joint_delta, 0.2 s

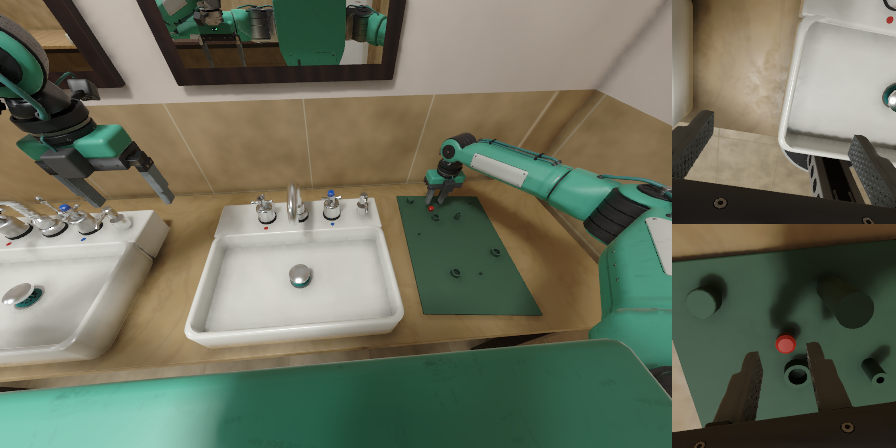R joints 76 49 -88 75 83 -80 26, 679 -401 62, 0 -1 -100, 0 -100 1, 37. L joints 102 68 -77 121 -73 108 -123, 446 332 351, 0 0 -100, 0 -100 0, 110. Torso joints 641. Base. Camera 131 -6 627, 63 -5 -77, -8 -100 0

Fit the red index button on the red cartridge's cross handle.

R485495499489495514496500 B500500500
